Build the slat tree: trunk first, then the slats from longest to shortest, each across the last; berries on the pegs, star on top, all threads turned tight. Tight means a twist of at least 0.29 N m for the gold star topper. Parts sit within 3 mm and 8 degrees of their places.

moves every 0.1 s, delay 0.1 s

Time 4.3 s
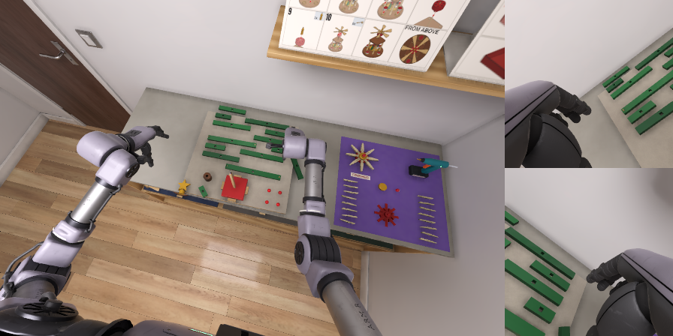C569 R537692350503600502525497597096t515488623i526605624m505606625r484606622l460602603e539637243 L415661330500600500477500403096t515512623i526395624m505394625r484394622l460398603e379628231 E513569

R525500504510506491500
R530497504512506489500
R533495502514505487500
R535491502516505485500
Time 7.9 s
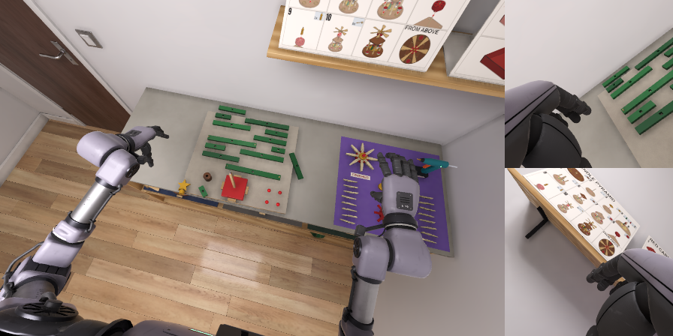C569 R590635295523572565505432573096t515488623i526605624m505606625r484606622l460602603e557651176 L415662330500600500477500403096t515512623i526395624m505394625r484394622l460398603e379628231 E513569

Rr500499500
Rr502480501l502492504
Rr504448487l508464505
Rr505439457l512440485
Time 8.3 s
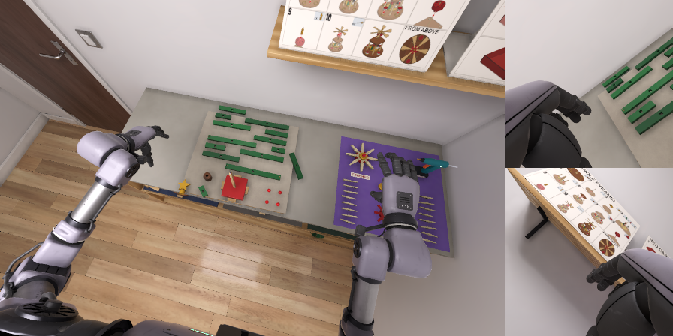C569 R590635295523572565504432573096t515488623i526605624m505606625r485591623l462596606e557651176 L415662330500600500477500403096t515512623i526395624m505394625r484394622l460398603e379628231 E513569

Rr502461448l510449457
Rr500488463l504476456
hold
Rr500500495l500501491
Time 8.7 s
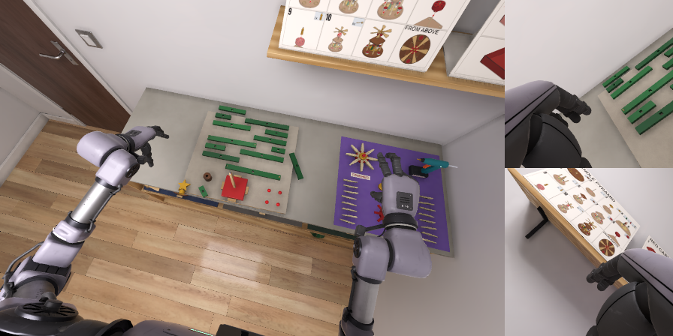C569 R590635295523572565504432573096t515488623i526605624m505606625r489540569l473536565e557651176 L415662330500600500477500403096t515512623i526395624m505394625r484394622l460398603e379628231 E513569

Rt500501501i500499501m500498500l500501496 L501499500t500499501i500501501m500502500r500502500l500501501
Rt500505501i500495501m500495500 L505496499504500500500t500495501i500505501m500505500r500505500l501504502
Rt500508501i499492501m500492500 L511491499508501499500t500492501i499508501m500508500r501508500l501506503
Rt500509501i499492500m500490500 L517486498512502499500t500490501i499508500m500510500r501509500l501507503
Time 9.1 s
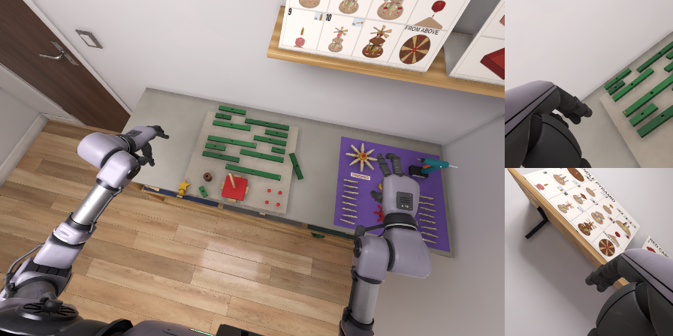C569 R590635295523572565504432573095t515491624i525600626m505603625r489540566l473538560e557651176 L416660330500600504477504403094t515508624i525401626m505398625r484398622l461401605e379629231 E513569

Rt500510500i500495498m500489500 L522481498515502499500t500490500i500505498m500510500r501510500l501506503
Rt500510500i500497498m500489500 L525480497517502499500t500490500i500503498m500511500r501510500l501506502
Rt500511500i500496499m500490500 L525480497517502499500t500490500i500504499m500511500r501511500l502507502
Rt500506500i499493500m500495500 L524481497517502499500t500489500i499507500m500511500r501511500l502509501
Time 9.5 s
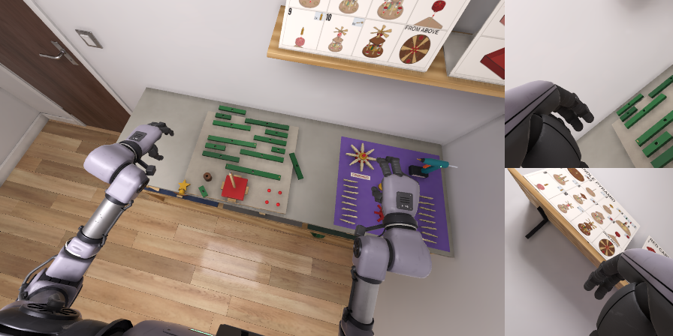C569 R590635295523572565504432573071t515504624i525592625m505589625r489540566l473538560e557651176 L426652330502597526474525407071t515495624i525408625m505411625r485411622l463410608e384634224 E513569

Rt500505500i500495500m500495500 L525480498517502498500t500489500i499510500m500510500r501511500l502509501
Rt500504500i500495500m500496500 L525480498517502498500t500497500i499510500m500505500r500505500
Ri500495500 L524481498517502499500t500498500i500505500m500504500r500504500l501505500
Rt500509500i500495500m500496500r500500499l500500499 L524481498518502499500t500497500i500505500l501504500
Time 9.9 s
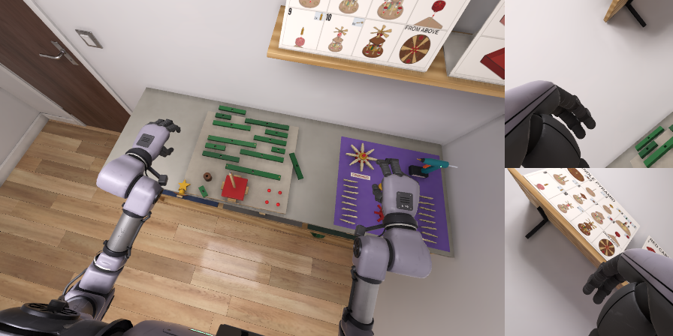C569 R590635295523572565504432573057t515511624i524584625m505582625r489540566l473538560e557651176 L436643330505587549472548417050t515486625i523420625m505422625r486422622l465420610e399644217 E513569

Rt499500500i500499500m500499500r500501500l500500499 L524482498517502498500i500504500
Rt500499500i500499500l500500501 L520485499514502499500t500496500m500502500
Rt500497500m500501500l500500501 L514490499510501499500t500488498i499507499m500504499l500501500
L507494500t500498500i500502500m500501500
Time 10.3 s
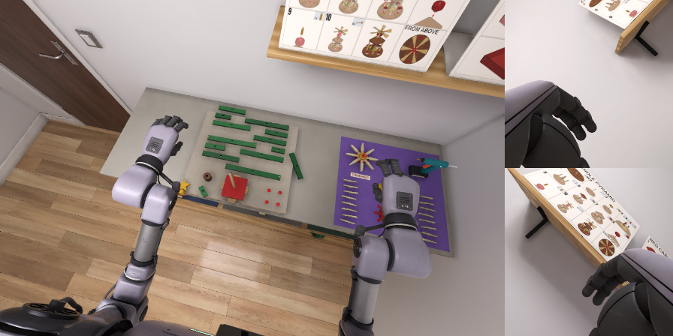C569 R590635295523572565504432573053t515513624i524581625m505581625r489540566l473538560e556651176 L445636330507574567471565430042t515481624i523424625m505425625r487424622l466423609e419650210 E513569

Lt500503500i500499500m500499500
L500500500500501500500
Rr500499500 Li500498500
L500500500500500500500
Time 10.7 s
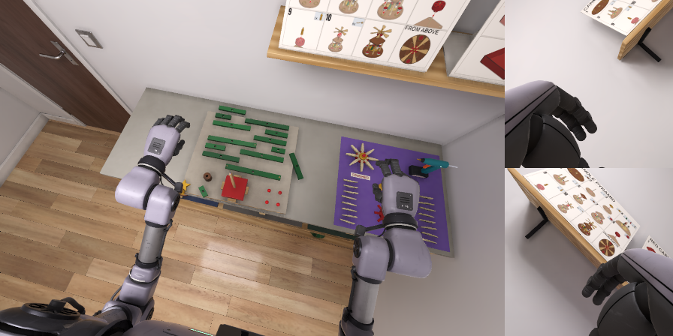C569 R590635295523572565504432573053t515513624i524581625m505581625r489541566l473538560e557651176 L446635330508572568471567432041t515481624i523425625m505425625r487424622l466424609e423651209 E513569

hold
hold
B499502506
B496506516
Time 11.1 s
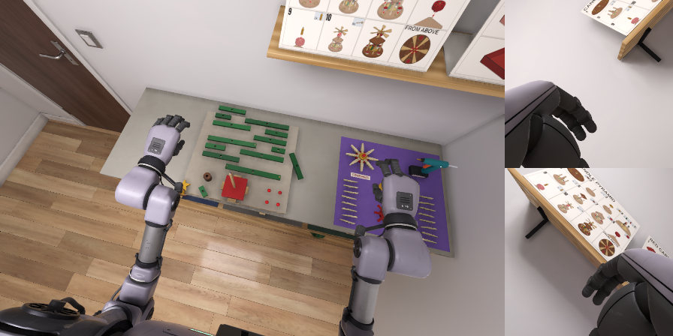C569 R589635295523572565504432573053t515513624i524581625m505581625r489540566l473538560e557651176 L446635330508572569471568432042t515482624i523424625m505425625r487424622l466424609e423651209 E513569

R499500500 B493510529
B490513539
B488516549
B485520559
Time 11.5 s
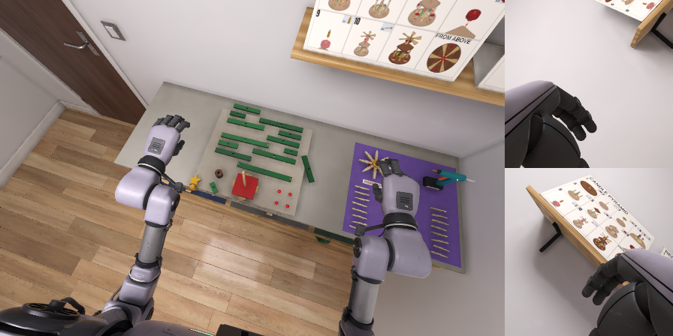C569 R586635293524572565505432573053t515513624i524581625m505581625r489540566l473538560e553651174 L443635328508572569471568432042t515482624i523424625m505425625r487424622l466424609e420651209 E513569

B483522567
B481524573
B480525577
R500500500500500500500 B479526581
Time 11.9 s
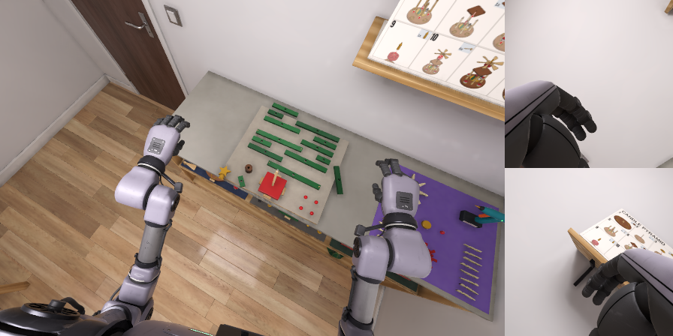C569 R586635297522572566502432574053t515513624i524581625m505581625r489540566l473538560e557651176 L441635327506572569473568431042t515482624i523424625m505425625r487424622l466424609e423651208 E513569

B479526580
B479526580
B480525577
R500500499500500500500 B481523572
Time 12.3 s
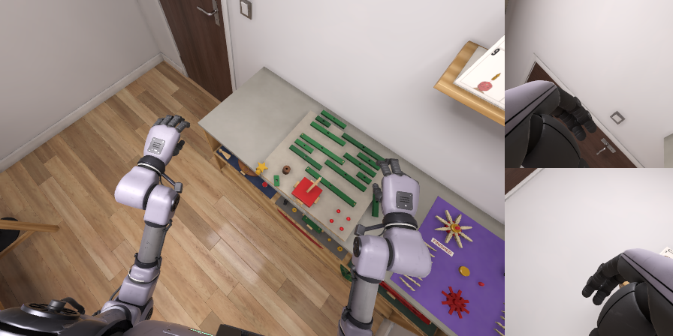C568 R587633297522572565503432574053t515513624i524581625m505581625r489540566l473538560e557649176 L442633328507572569472568432042t515482624i523424625m505425625r487424622l466424609e423649209 E513569

B483521566
B486519556
B488516549
B491513538
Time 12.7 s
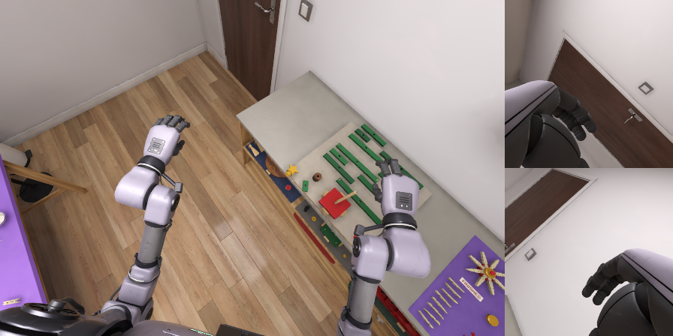C568 R589633303522572565503433574053t515513624i524581625m505581625r489540566l473538560e559649183 L445632333507572569473568432042t515482624i523424625m505425625r487424622l466424609e426649213 E513569

R501499500 B493509528
B497505515
hold
hold
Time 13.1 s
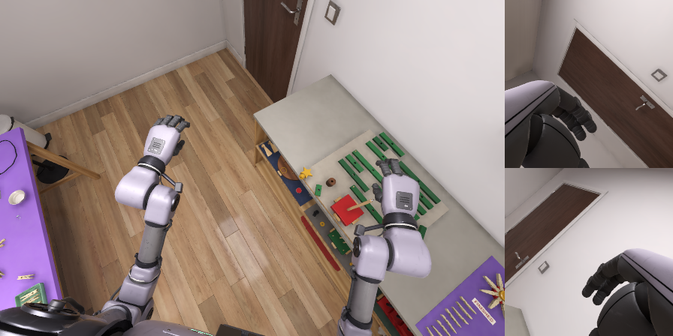C568 R588634297524572565505433574053t515513624i524581625m505581625r489540566l473538560e554650179 L445634332509572568470568432042t515482624i523424625m505425625r487424622l466424609e421650212 E513569

hold
hold
hold
R500501500 L500501500
R500506500e500506500 L500506500e500506500
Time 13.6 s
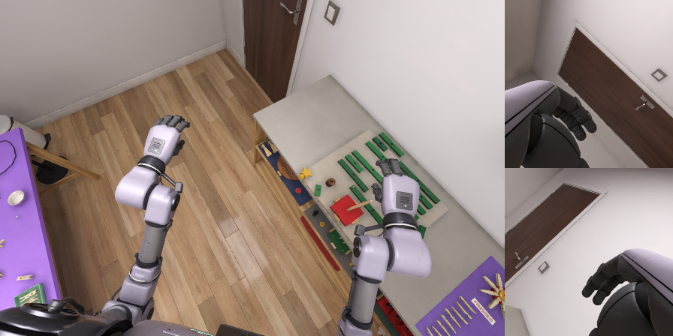C568 R589634297524572565505432574053t515513624i524581625m505581625r489540566l473538560e554650178 L446634332509572568470568432042t515482624i523424625m505425625r487424622l466424609e421650212 E513569

R500514500e500515500 L500514500e500514500
R500521500e500521500 L500521500e500521500
R500525500e499522499 L500525500e500521498
R500526500e499522498 L500526500e500521498
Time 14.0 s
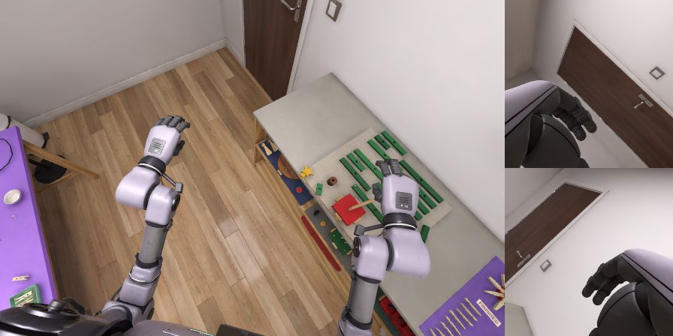C568 R588632299524572565505432574053t515513624i524581625m505581625r489540566l473538560e554647181 L445632334508572568471567432042t515482624i523424625m505425625r487424622l466424609e421647213 E513569

R500524500e499521499 L500524500e500521498
R500521500e500521500 L500521500e500521500
R500521500e500521500 L500521500e500521500
R500520500e500522500 L500520500e500522501
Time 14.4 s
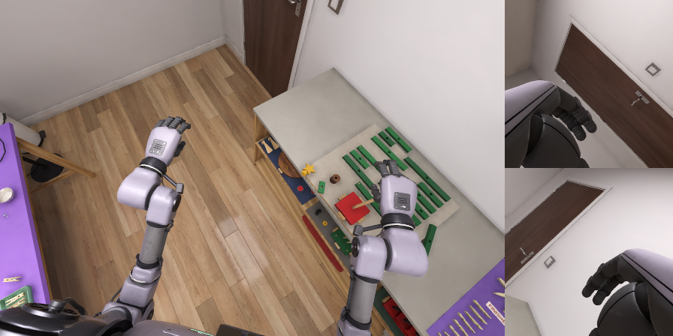C568 R589637297524572565505432574053t515513624i524581625m505581625r489540566l473538560e553650178 L446637332509572568470568432042t515482624i523424625m505425625r487424622l466424609e421650211 E513569

R500520500e500521500 L500520500e500521500
R500520500e500521500 L500520500e500521500
R500520500e501521501 L500520500e500521501
R500515500e502521503 L500515500e499521503
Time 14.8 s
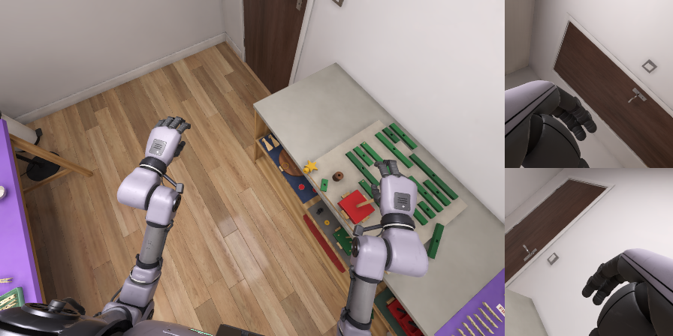C569 R591640296524572565504432574053t515513624i524581625m505581625r489540566l473538560e558653176 L448640330508572569471567432042t515482624i523424625m505425625r487424622l466424609e425653208 E513569

R500508500e502515503 L500508500e499514503
R500502500
hold
hold
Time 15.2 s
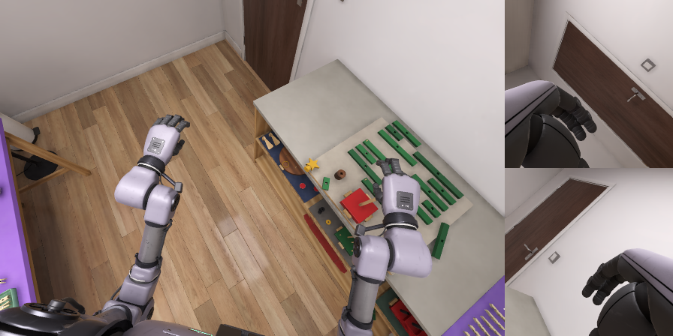C568 R590631297526572564507432573053t515513624i524581625m505581625r489540566l473538560e553648180 L448631336510572568469568433042t515482624i523424625m505425625r487424622l466424609e421648216 E513569

L500501500
hold
R500504501500502502500
R501510503501505505500
R502517506501509508500
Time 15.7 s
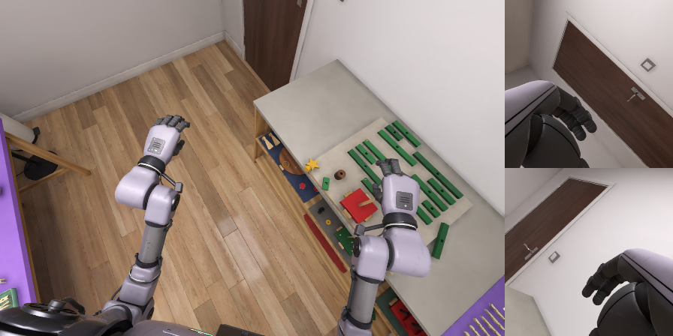C568 R590632297526573564508432573053t515513624i524581625m505581625r489540566l473538560e552648180 L448631336510572568469568433042t515482624i523424625m505425625r487424622l466424609e421648216 E513569

R503522508501513510500
R502524509501514511500
R502525509502514512500
R503525508502514512500
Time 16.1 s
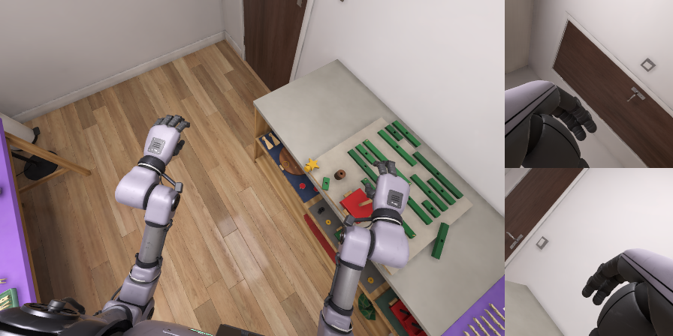C568 R591641300526575561530434569053t515513624i524581625m505581625r489540566l473538560e541649185 L448631336510572568469568433042t515482624i523424625m505425625r487424622l466424609e421648216 E513569

R503525508501515512500
R503524509501515512500
R503525510502514512500
R503525509502514512500
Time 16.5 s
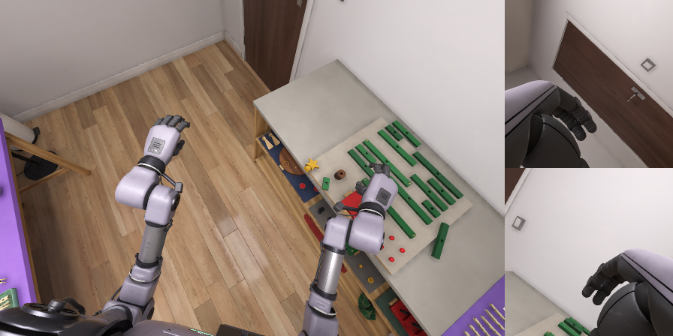C568 R593651304525578558555440558053t515513624i524581625m505581625r489540566l473538560e535649191 L448631336510572568469568433042t515482624i523424625m505425625r487424622l466424609e421648216 E513569

R503524508502514512500
R503524508502514512500
R503525509502515512500
R503525509501515512500
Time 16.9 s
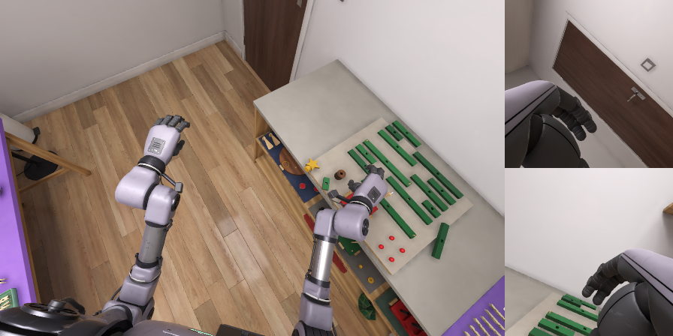C568 R594662307522580556575449543053t515513624i524581625m505581625r489540566l473538560e534649196 L448631336510572568469568433042t515482624i523424625m505425625r487424622l466424609e421648216 E513569

R503525509501514512500
R503525508502514512500
R503525508502514512500
R503525509501515513500
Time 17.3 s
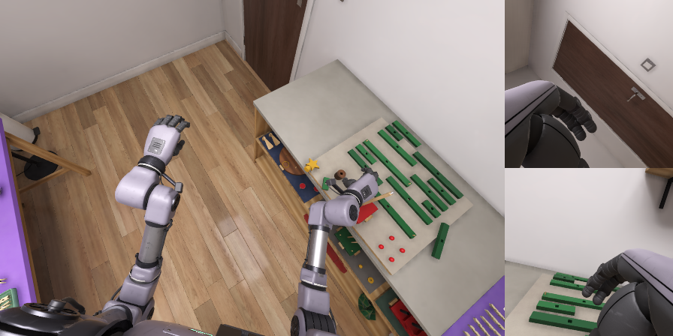C568 R595673311520582554589462524053t515513624i524581625m505581625r489540566l473538560e534649203 L448631336510572568469568433042t515482624i523424625m505425625r487424622l466424609e421648216 E513569

R503525509501515513500
R503525508501514512500
R503526508501514512500
R504525508502514512500
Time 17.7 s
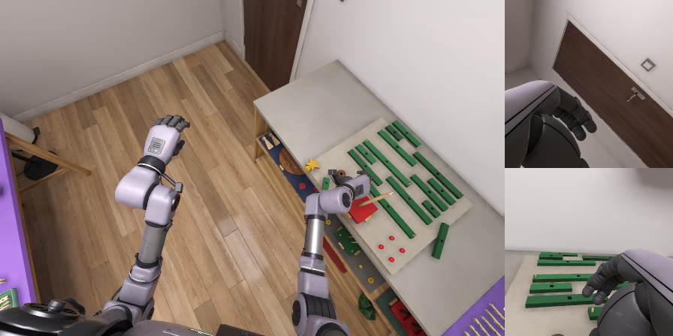C568 R596683314516584552598479503053t515513624i524581625m505581625r489540566l473538560e536648212 L448631336510572568469568433042t515482624i523424625m505425625r487424622l466424609e421648216 E513569

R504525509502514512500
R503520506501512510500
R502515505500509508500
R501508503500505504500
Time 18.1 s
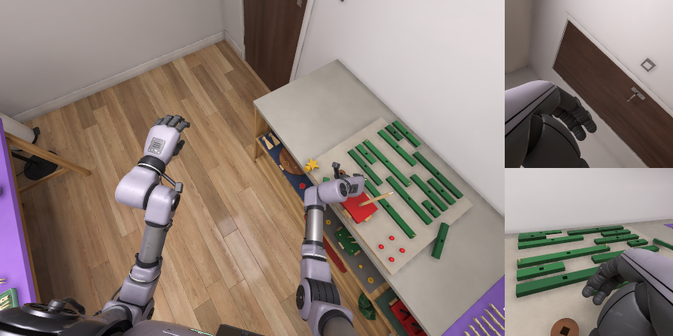C568 R598694318512584552599496483053t515513624i524581625m505581625r489540566l473538560e540646221 L448631336510572568469568433042t515482624i523424625m505425625r487424622l466424609e421648216 E513569

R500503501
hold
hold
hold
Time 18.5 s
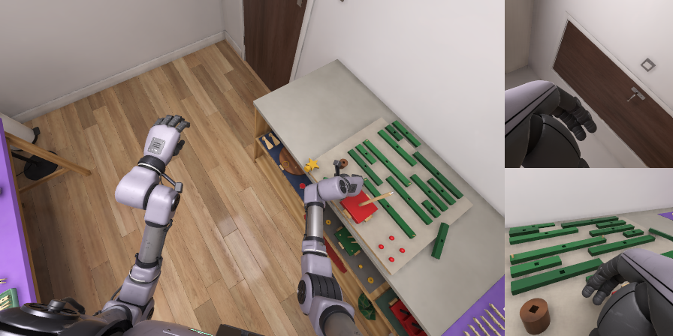C568 R598696318512585552598500479053t515513624i524581625m505581625r489540566l473538560e540645223 L448631336510572568469567433042t515482624i523424625m505425625r487424622l466424609e421648216 E513569

B501501500
B507507500
B517517500
B525525499
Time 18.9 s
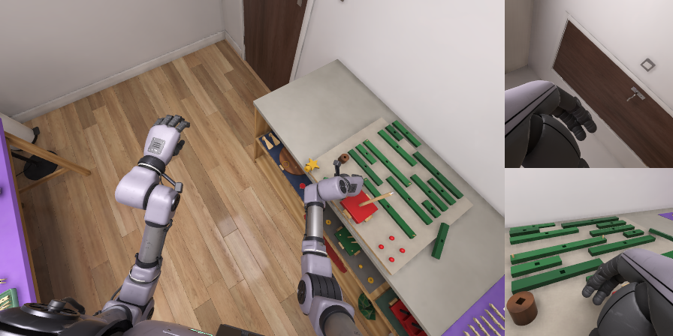C568 R598696318512585552598499479053t515513624i524581625m505581625r489540566l473538560e540645224 L448632336510572568469567433042t515482624i523424625m505425625r487424622l466424609e420648217 E513569

B526526499
B518518500
hold
hold
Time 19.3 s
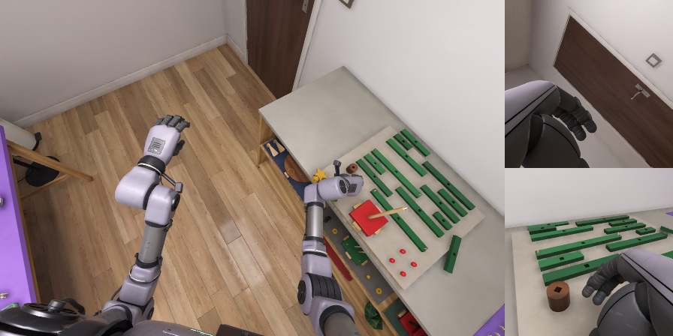C568 R596699320509585553599500483053t515513624i524581625m505581625r489540566l473538560e542648222 L445634332507572569472568432042t515482624i523424625m505425625r487424622l466424609e423651210 E513569

hold
hold
hold
hold
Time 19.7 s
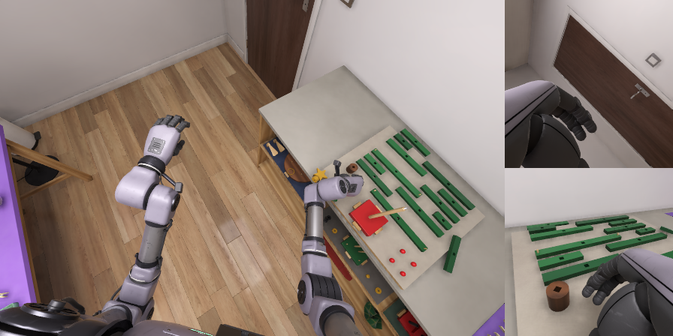C569 R597697314511585552598500481053t515513624i524581625m505581625r489540566l473538560e541647217 L446633329509572568470567432042t515482624i523424625m505425625r487424622l466424609e421649208 E513569

R505500501500496500500
R510500502500492500500
R516500503500488500500
R519501503500485500500
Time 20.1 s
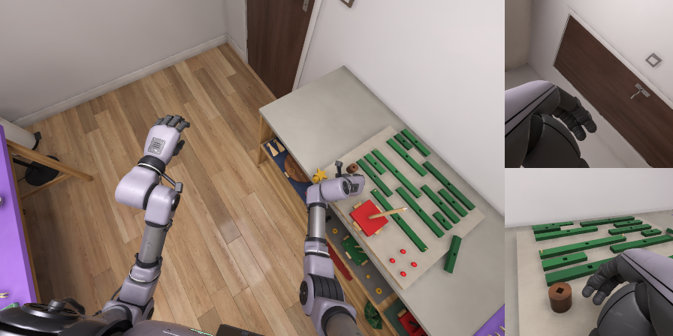C569 R599697314508585553599500486053t515513624i524581625m505581625r489540566l473538560e543647216 L446633329509572568470568433042t515482624i523424625m505425625r487424622l466424609e421649208 E513569

R521501504500483500500
R521500504500483500500
R522500504500482500500
R521500504500483500500
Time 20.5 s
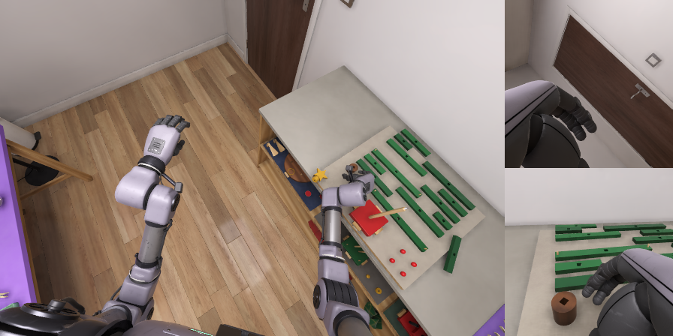C569 R607698316495585553600500510053t515513624i524581625m505581625r489540566l473538560e552648214 L446633329509572568470568433042t515482624i523424625m505425625r487424622l466424609e421649208 E513569

R517500503500486500500
R511499503500491500500
R505500502500496500500
hold
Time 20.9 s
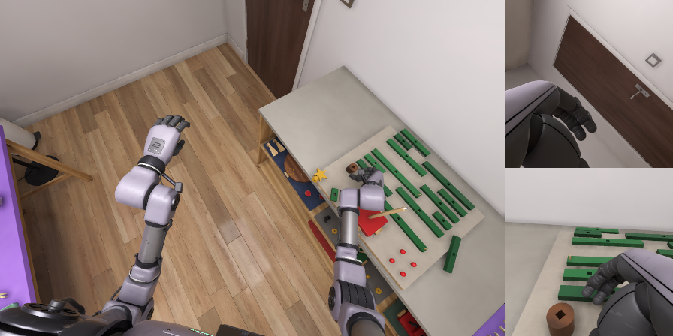C569 R613698317485585551596500530053t515513624i524581625m505581625r489540566l473538560e561647213 L446633329509572568470568433042t515482624i523424625m505425625r487424622l466424609e421649208 E513569

hold
hold
R501499504
R502498509
R502498512
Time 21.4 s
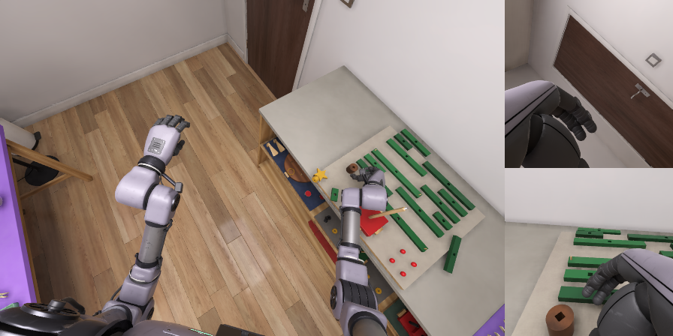C569 R614698318484585551595500530053t515513624i524581625m505581625r489540566l473538560e561646213 L446633329509572568470567432042t515482624i523424625m505425625r487424622l466424609e421649208 E513569

R502498510
R501499505
hold
hold
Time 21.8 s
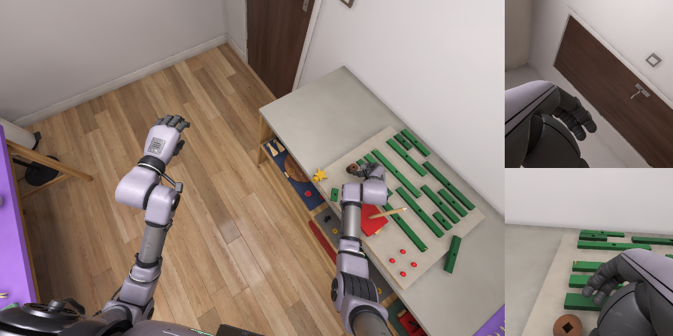C569 R615697322484585551595500530053t515513624i524581625m505581625r489540566l473538560e562645218 L446633329509572568470568433042t515482624i523424625m505425625r487424622l466424609e421649208 E513569

hold
R499505503
R498512506
R497518509
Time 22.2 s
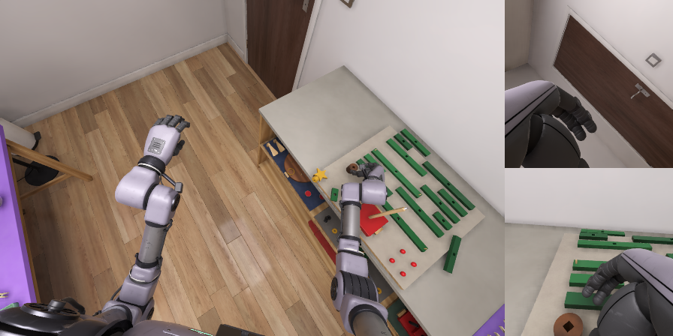C569 R614698322484585550595500530053t515513624i524581625m505581625r489540566l473538560e562645218 L446633329509572568470567432042t515482624i523424625m505425625r487424622l466424609e421649208 E513569

R497521510
R497519509
R497517508
R497512505
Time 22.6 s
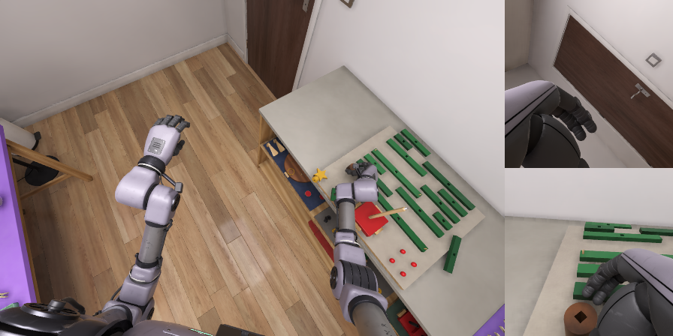C569 R613706326484585550595500530053t515513624i524581625m505581625r489540566l473538560e562642225 L446633329509572568470568433042t515482624i523424625m505425625r487424622l466424609e421649208 E513569

R498506503
R500503501
R501500501500499501500
hold
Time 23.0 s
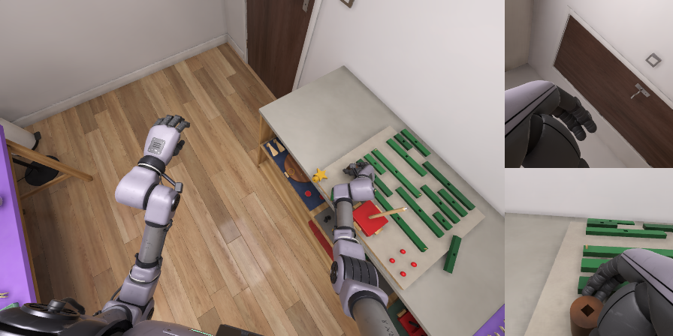C569 R613709328484585550595500530053t515513624i524581625m505581625r489540566l473538560e562641228 L446633329509572568470568433042t515482624i523424625m505425625r487424622l466424609e421649208 E513569

R500499500500500500500t500502500i500498500m500498500
Rt500505500i500495500m500495500
Rm500495500
Rt500505500i500495500m500495500
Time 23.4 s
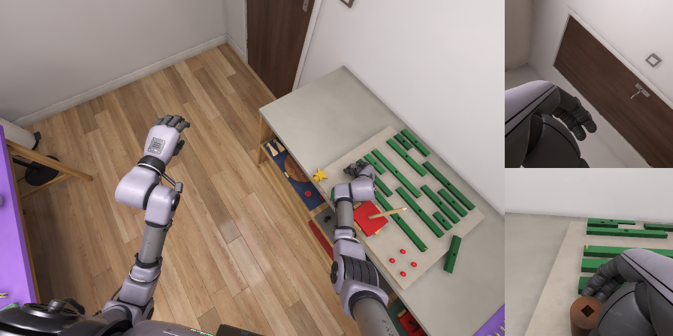C569 R613709328484585550595500531047t515516624i523578625m505577625r489540566l473538560e562641228 L446633329509572568470567433042t515482624i523424625m505425625r487424622l466424609e421649208 E513569

Rt500504500i500495500m500495500
Rt500504500i500495500m500495500
Rt500504500i500495500m500495500
Rt500504500i500495500m500495500
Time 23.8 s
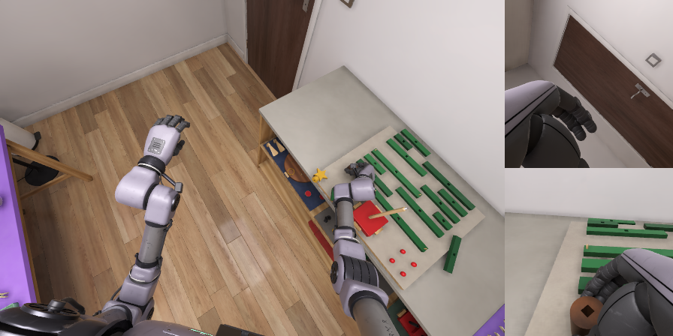C569 R613709328484585550595500531036t515520624i523571625m505572625r489540566l473538560e562641228 L446633329509572568470567433042t515482624i523424625m505425625r487424622l466424609e421649208 E513569

Rt500499500i500495500m500500499
Ri499495500m500501500
Rt500506499i500499499m500497499l500500499
Rt501514498i500497499m500494499r500500498l500500498
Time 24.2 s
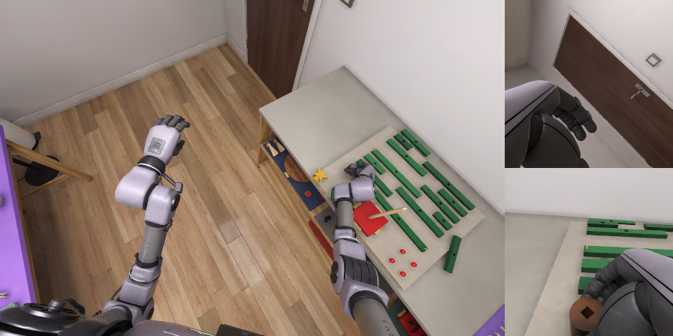C569 R613709328484585550595500531035t515519625i522567626m505571625r489540566l473538560e562641228 L446633329509572568470568433042t515482624i523424625m505425625r487424622l466424609e421649208 E513569

Rr500500497l500500497
R500497500t501512498i500495499m500494498r500500497
R501493499t501512498i500494499m500493498r500500497l500500498
R502487497r500500497l500500498
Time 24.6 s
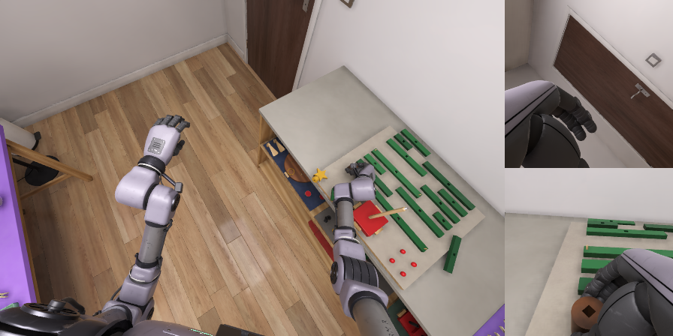C569 R613708328484585550595500531031t515523625i522568625m505570625r489540563l473538557e562641228 L446633329509572568470567433042t515482624i523424625m505425625r487424622l466424609e421649208 E513569

R502483494r500500497l500500498
R502483493t501512497m500493498r500500497l500500498
R502486494
R501492497r500501497l500501498
